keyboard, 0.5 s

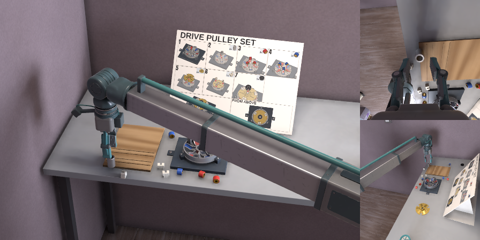R -214 1110 1416, 0 100 0, 20 0 98, 42. Base. Camera 1185, 0 58 82, 100 0 0

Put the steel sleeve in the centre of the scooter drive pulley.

> d1 f8
